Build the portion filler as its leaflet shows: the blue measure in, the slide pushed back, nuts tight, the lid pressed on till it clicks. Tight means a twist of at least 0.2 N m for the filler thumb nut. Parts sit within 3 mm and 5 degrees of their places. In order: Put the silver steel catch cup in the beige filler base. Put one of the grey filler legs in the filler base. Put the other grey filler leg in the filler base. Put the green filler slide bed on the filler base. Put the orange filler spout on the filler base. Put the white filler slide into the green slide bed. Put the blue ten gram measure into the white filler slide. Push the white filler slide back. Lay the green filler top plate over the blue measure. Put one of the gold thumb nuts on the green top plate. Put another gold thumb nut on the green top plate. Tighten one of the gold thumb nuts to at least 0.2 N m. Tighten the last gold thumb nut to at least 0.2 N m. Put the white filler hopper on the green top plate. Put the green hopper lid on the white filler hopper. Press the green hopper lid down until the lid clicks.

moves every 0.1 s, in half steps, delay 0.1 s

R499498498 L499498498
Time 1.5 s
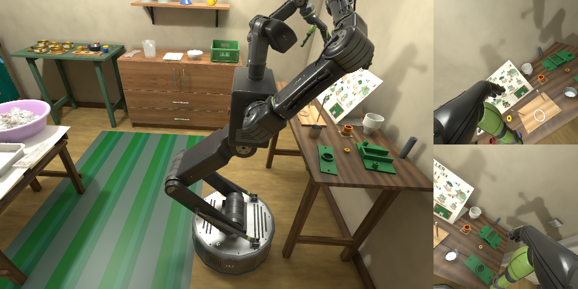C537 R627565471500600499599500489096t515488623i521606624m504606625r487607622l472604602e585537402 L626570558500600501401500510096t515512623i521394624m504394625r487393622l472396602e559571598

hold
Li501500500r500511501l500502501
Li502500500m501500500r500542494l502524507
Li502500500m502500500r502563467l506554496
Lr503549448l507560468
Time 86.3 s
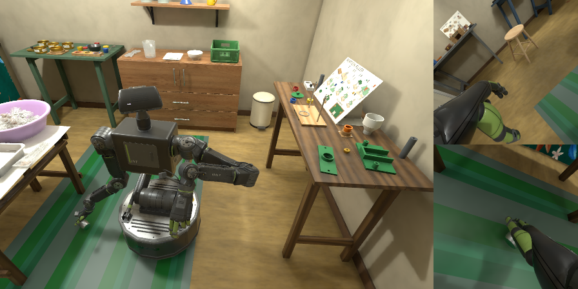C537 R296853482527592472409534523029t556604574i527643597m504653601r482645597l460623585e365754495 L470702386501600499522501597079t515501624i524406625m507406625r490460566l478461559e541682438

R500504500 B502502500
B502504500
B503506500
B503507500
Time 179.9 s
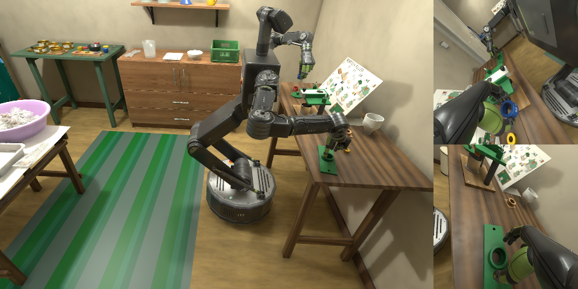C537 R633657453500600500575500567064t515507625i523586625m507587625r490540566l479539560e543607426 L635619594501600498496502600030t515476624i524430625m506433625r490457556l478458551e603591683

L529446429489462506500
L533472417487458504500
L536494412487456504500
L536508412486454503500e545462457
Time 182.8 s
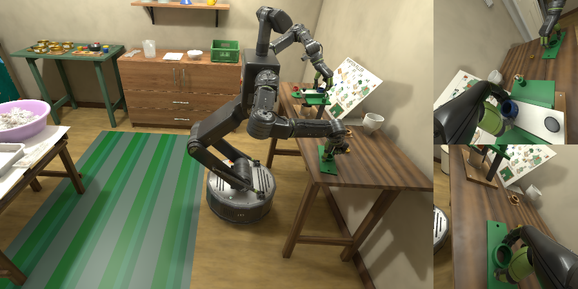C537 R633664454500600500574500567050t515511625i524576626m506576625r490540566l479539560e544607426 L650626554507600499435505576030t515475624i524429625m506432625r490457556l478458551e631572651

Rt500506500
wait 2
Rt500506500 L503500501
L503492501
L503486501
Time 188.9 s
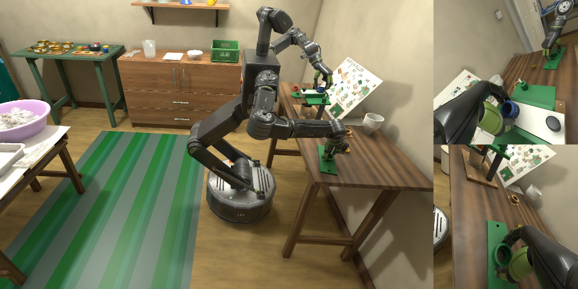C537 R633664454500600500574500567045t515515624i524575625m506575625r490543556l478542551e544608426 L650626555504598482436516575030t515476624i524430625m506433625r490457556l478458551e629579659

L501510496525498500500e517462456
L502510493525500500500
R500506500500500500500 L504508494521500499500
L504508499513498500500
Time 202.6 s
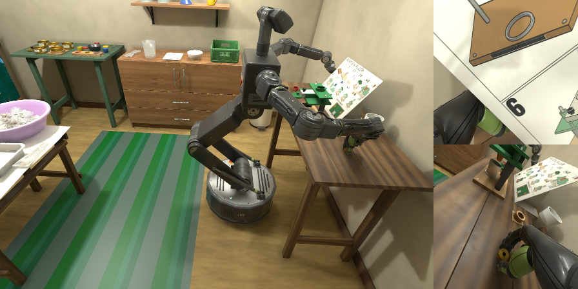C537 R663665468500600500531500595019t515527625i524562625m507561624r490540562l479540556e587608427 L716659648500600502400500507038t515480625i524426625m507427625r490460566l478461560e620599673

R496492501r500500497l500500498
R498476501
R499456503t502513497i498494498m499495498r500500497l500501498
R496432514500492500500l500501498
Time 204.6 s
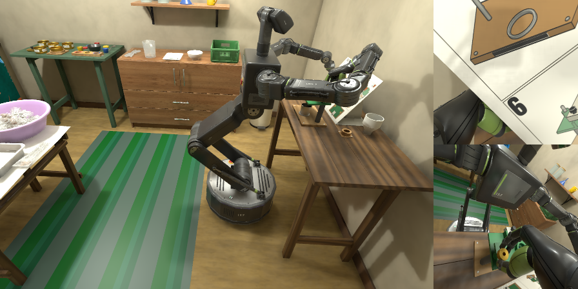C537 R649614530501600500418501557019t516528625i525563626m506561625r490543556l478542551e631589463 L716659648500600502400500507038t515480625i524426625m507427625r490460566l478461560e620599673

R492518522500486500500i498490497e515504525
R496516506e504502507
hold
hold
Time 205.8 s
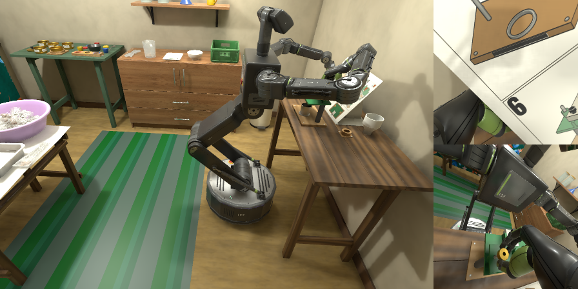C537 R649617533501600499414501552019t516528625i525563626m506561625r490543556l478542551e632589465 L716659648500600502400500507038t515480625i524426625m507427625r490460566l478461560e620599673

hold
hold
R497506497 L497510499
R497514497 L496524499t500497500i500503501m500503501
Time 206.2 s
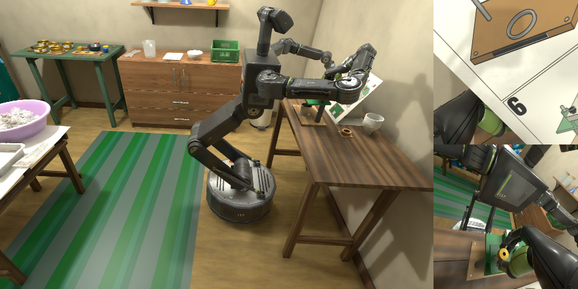C537 R648617533501600500414501552019t516528625i525563626m506561625r490543556l478542551e632590465 L716660648500600501400500507038t515480625i524426625m507427625r490460566l478461560e620599673

R499518496i497489496 L496530499t500494499i500501500m500501500
R499518496 L497526499t500494500i500504500m500504500
R497518497 L497516499t500495500i500506500m500505500
R497516499 L497506499t500497500i500505500
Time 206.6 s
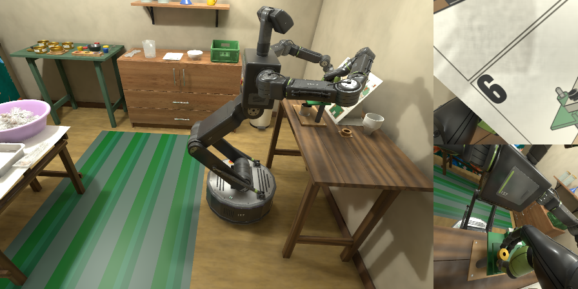C537 R649622533501600499414501552019t516528625i523563625m506561625r490543556l478542551e632592464 L715666648500600501400500507028t515474624i524431625m507431625r490460566l478461560e620601673

Lt500496500i500505500m500505500
Lt500496500i500505500m500505500
R499504496 Lt500496500i500501500m500505500
Lt500499500i500502500m500501500
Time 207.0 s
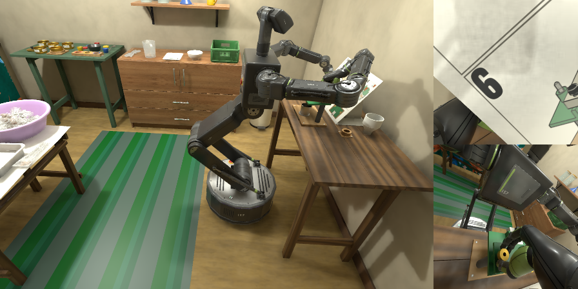C537 R648622533501600500414501552019t515528625i523563625m506560625r490543556l478542551e632593464 L715666648500600501400500507022t515472625i524435626m507436626r490460566l478461560e620601673

Lt500493498i499504499m500502499r500500499l500500499
Lt501487496i499507498m499505497r500500497l501500497
Lt501483495i499509498m499507497
R499504496498500501500 Lt501487496i499508498m500506498r500500497l501499497
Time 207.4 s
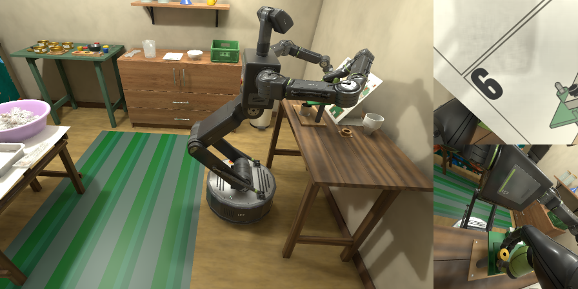C537 R648622533501600500414501552019t515528625i523563625m506560625r490543556l478542551e632593464 L715666648500600501400500507020t515470624i524435626m506437625r490460564l479461557e620601673

Lt501486496m500506498r500500497
Lt502485495i498509497r500500497l500500498
Lm500507497r500500497l500500498
L497496499r500500497l500500498
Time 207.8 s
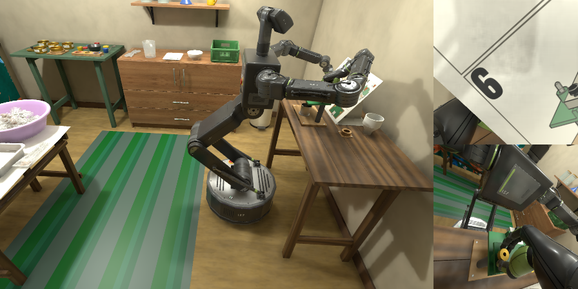C537 R648622533500600499414501552019t515528625i523563625m505560625r490543556l478542551e632593464 L715666648500600501400500507019t515470624i524435626m506437625r490460560l479460554e620601673

L497488499t501487497m500506498l500499498
L499470498t501489497i499508498m500505498r500499498l500499498
Rt501517495i499490497 L499448496t500490497i499507498m500504498l500499498
L493424498500498500500r500499498
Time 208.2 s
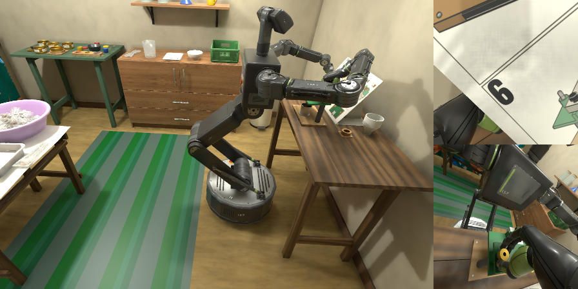C537 R648622533500600499414501552019t515528625i523563625m505560625r490543556l478542551e632593464 L715661648500600502400500507020t515471624i523435625m507437625r490459558l478459552e620600673

L487404498500496500500r499499499l500499499e487462506
L473396496500494500500r499499499
L458400495502488499500t501488497r500498499
L442412496502484499500t502487497m499505499
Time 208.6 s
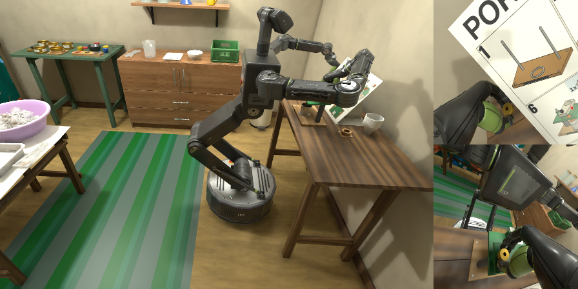C537 R648622533500600499414501552019t515528624i523563625m505560625r490543556l478542551e632593464 L710640648500600502400500501020t515471624i523435625m507437625r490458556l478458551e614592677

L427424495500480500500t502485496i499508498m499506498
L414440495499476503500
L405452494499472503500
L401466493501470502500
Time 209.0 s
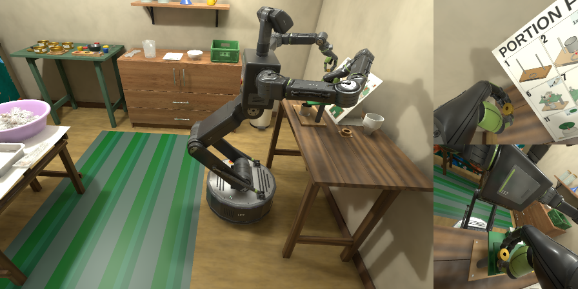C537 R648622533500600499414501552019t515528624i523563625m505560625r490543556l478542551e632593464 L692627648501600501401501483019t515470624i524435626m506437625r490457556l478458551e603590683

L396476493501470502500e446504522
L396482491501468502500e449504519
L396486484501468502500
L398486473501464502500
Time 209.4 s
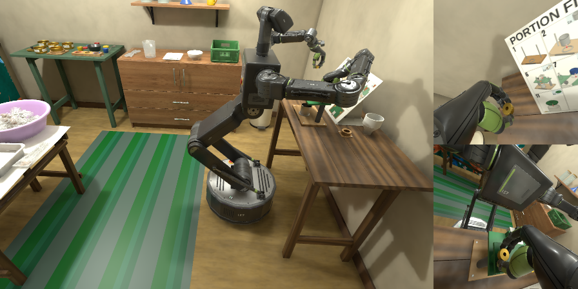C537 R648622533500600499414501552019t515528624i523563625m505560625r490543556l478542551e632593464 L670623647501600501408501461019t515470624i524435626m506437625r490457556l478458551e592592687

L404484460499460503500
L415482442499458503500
L426484426501458504500e554444471
L447484410501458504500e572410450
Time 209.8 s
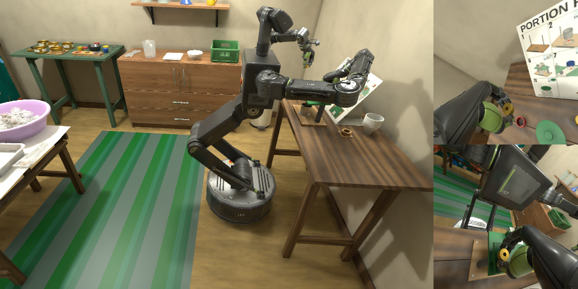C537 R648622533500600499414501552019t515528624i523563625m505560625r490543556l478542551e632593464 L651620636501600501424501435019t515470624i524435626m506437625r490457556l478458551e596586685

L464482400501460502500e578388425
L481484394501462502500e573376404
L493486393499464503500e560374383
L503486391499466503500t501485496i499510497e543382370
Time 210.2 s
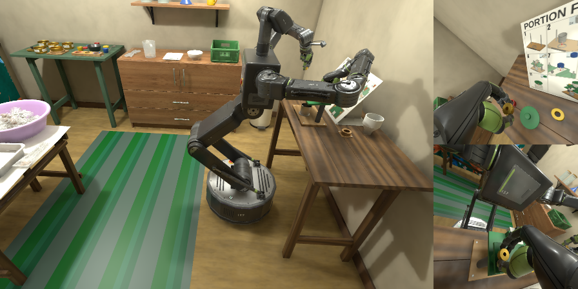C537 R648622533500600499414501552019t515528624i523563625m505560625r490543556l478542551e632593464 L646617614500600501446501416019t515470624i524435626m506437625r490457556l478458551e611560665

L509488394501468502500e529400361
L509490394500470500500e520422360
L509490394498470501500e518446365
L509494396498470501500e524472378
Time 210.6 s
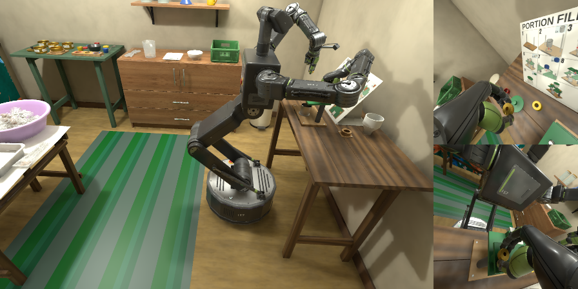C537 R648622533500600499414501552019t515528624i523563625m505560625r490543556l478542551e632593464 L648615589500600501471501404019t515470624i524435625m506437625r490457556l478458551e616543634

L508500404500474500500
L505510429500482500500
L502516457498488501500
L498512482
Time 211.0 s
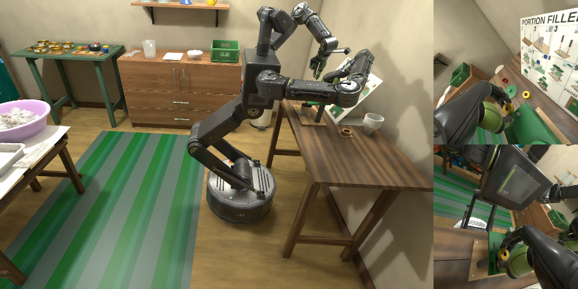C537 R648622533500600499414501552019t515528624i523563625m505561625r490543556l478542551e632593464 L650617575499600501483501401019t515470624i524435625m506437625r490457556l478458551e621543616

Lt501488497i498508498m501505499
L498498501499500498500t501490498i498507498m501504499
hold
Li499507498
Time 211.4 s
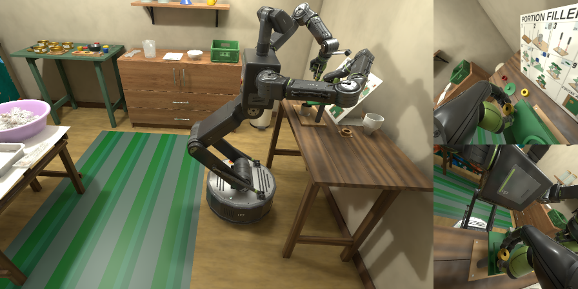C537 R648622533500600499414501552019t515528624i523563625m505561625r490543556l478542551e632593464 L649618575500600501484501401020t514471625i523435625m507437625r490457556l478458551e621543615

hold
hold
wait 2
L498500501
hold
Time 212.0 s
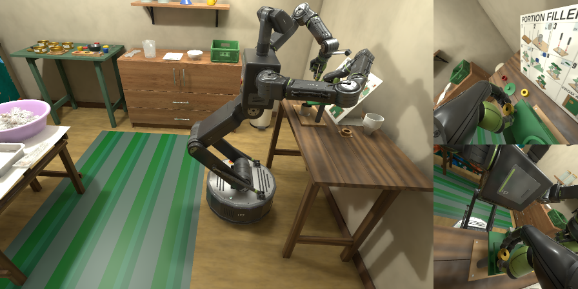C537 R648622533500600499414501552019t515528624i523563625m505561625r490543556l478542551e632593464 L650618575500600501484501401020t514471625i524436625m507437625r490457556l478458551e621543616

hold
hold
L501506502
L503512503t502489497
L501510502
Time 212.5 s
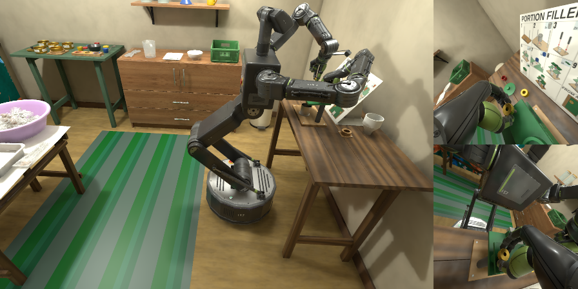C537 R648622533501600499414501552019t515528624i523563625m505561625r490543556l478542551e632593464 L650619576500600501483501401020t515471625i524436625m507437625r490457556l478458551e622544616

L498504501
L498506501
Rt503517496i498489497m501494498 L498510501
L498516501t502488497m499504498
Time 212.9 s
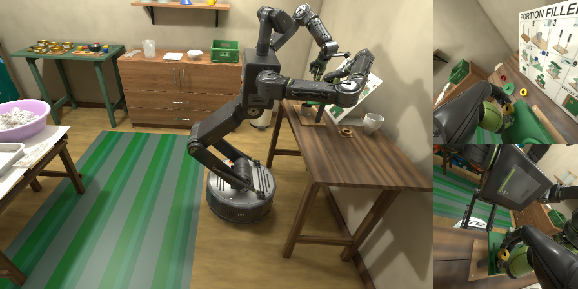C537 R648622533501600499414501552019t515528624i523563625m506561625r490543556l478542551e632593464 L650621576500600501483501401020t515471625i524436625m507437625r490457556l478458551e623544616

L498516501t501489497
Lt501488496
L498504501t501486496i499507498
Lt501484496i499508498m500504499
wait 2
R499504498500528500500t503516496i499490497 L498504501500528500500t501485496m500503499
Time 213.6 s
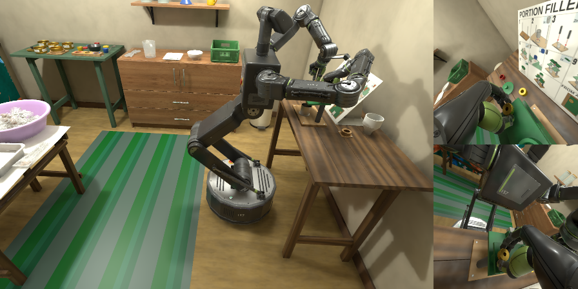C537 R648622533501600499414501552019t515528625i523563626m506561625r490543556l478542551e632593464 L650623576500600501483501401019t515471624i524436625m506438625r490457556l478458551e623545615

R499504498500560500500e471500451 L499504503500562500500
R497504497500588500500t503514496i499491497m499494498 L499504503500588500500t501487496i499507498e486496551
R497506497500606500500 L499504503502606499500
R499506496500614500500t505513497m500494498e433482426 L501502502502614499500i499506498m500502499
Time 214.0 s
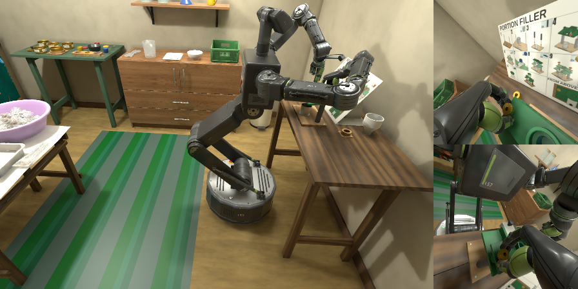C537 R648622533501600499450501586019t513528625i523562625m506561625r490543556l478542551e623592451 L650623576500600501438501421019t515471624i524436625m506438625r490457556l478458551e621544626

R499504498500614500500 L501502502500614500500t501488497
R497504499500606500500e440466453 L501502502500606500500e485540611
R495504497503594501500e450456470 L501502502500596500500
R495504497503590501500m499495498 L501502502500592500500
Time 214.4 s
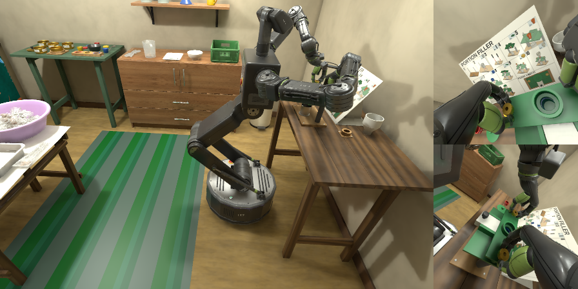C537 R649622532501600499528501596019t514528625i524562625m507561625r490543556l478542551e611584442 L650623576501600502400501490020t515471624i524436625m506437624r490457556l478458551e618552648

R496506499500590500500 L501502502500590500500t500488497e482562590
R494506500500590500500 L501502502500590500500
R494506500500586500500 L500502500500588500500
R494506502501584502500 L502502499499586498500
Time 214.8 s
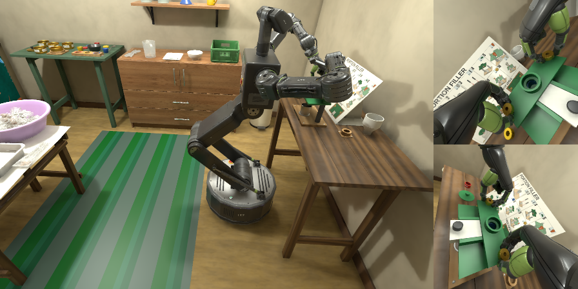C537 R649622532501600500581499558019t515528625i524563625m506562625r490543556l478542551e609574445 L650623576501600502416499554019t515471624i524435625m506437624r490457556l478458551e616565665

R494506502501584502500e527442561 L502502499499584498500
R496506501498586501500 L503502501500586500500e524580521
R496506501498588501500 L503502501500588500500e544602506
R497506503499594503500 L503502501499594503500e555604488
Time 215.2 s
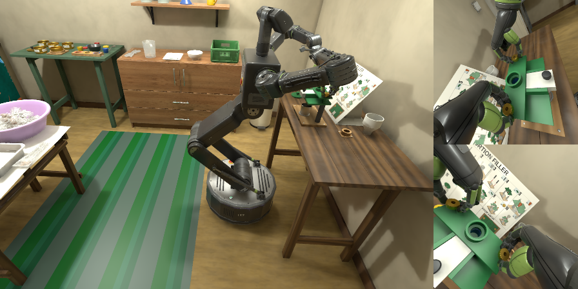C537 R649622532501600500600499491019t514528625i524563625m506562625r490543556l478542551e615562459 L651624575502600502472499596019t515471624i524435625m506437624r490457556l478458551e620582669

R496506501501606502500e525442612 L500502500501606502500
R497506503500614500500 L500502500501614502500e564552445
R495506504498616501500e516460615 L500502500498616501500
R497506503498606501500e506468599 L500502500498608501500
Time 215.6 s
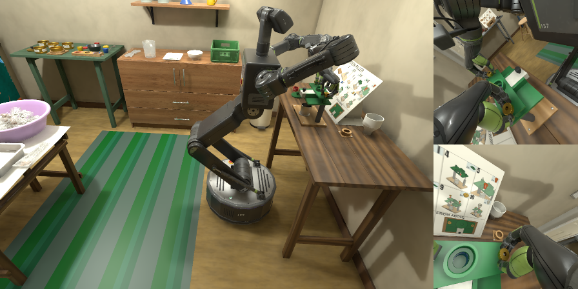C537 R649622532501600500569499428019t514528625i524563625m506562625r490543556l478542551e620551481 L651624575502600501541498591019t515470624i524435625m506437625r490457556l478458551e633594658

R497506503498590501500t505512497m500494498 L498502501500592500500e543496433
R497506503500566500500t503507499i499495499m500497499 L498502501503568501500t500495499i499505499m500502500
R499506503500542500500t500501500i500499500m500499500 L500502500503542501500t500499500i500501500m500501500
R499506503500510500500t500498500i500502500m500502500 L500502500500510500500t501502500i500498500m500498500
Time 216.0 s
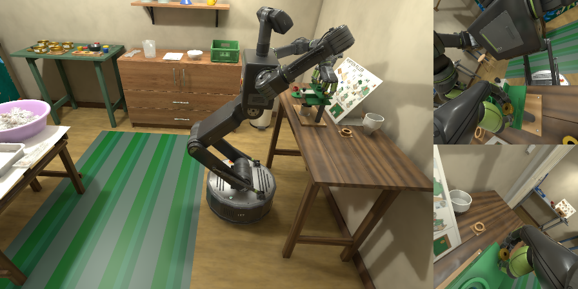C537 R648622532502600499517499402020t515528625i524563626m506562625r490543556l478542551e621550491 L651624575501600500585499552020t515470624i524434625m506436625r490457556l478458551e640594647

R499504503500472500500t500496500i500504500m500504500 L499502503500472500500t500504500i500496500m500496500
R497502503501438502500t500495500i500506500m500507500r500499502l500499501e492494469 L497500505500438500500m500496500e469492553
R496502501500412500500t500495500i500505500m500507500r500498504l500498504 L497498503499412498500i500498500
R496502499500398500500t499495500i500503499m500504500r500499503l501497504 L498496501499398498500i500500499
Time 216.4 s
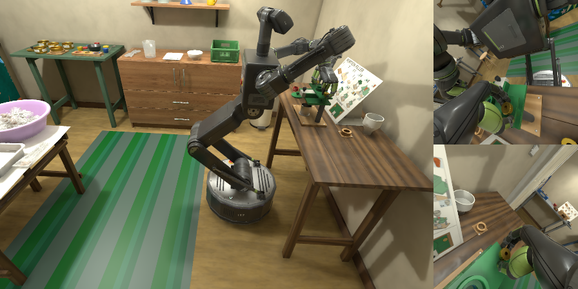C537 R649623533501600500544499410029t515525624i524571626m506568625r490542557l478541551e619549485 L651624575501600501567499574028t515474624i524430625m506432625r490457556l478458551e634593656

R496502499500394500500i500499499r500499506l501499505 L498498501500394500500i500501500e441482568
R498500501500394500500i501495499e478528404 L498498501500396500500t500501500r500501501l500501501
R500500506502398499500t499503500i502497499r500499505l500500504 L499498503497402499500m500499500r500501502
R502500512504400499500t500509499i504495499m500497499r500500501l500500502 L497498505497408499500t500501500l500501501e458460527
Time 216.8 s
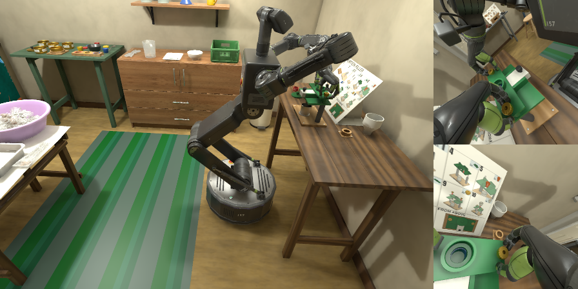C537 R648623530500600499593500464038t516521624i519578626m506570625r490541564l479539557e614555464 L651624575502600502496498600028t515475624i524431625m506432625r490458556l478459551e623588668

R503500520504402499500t500513498i505492499m500495499r500500497l500501498 L498498507497410499500i500499500r500501506l501502505
R501500527504402499500r500500497l501500497e472558423 L498498507497410499500t501501500r500501505
R498498532504402499500r500500497l501501498e474558435 L497500509498412501500t501500500
R492498539506400500500t499491501i508500501m501504501r500500499l501500500e481560445 L496498512498414501500
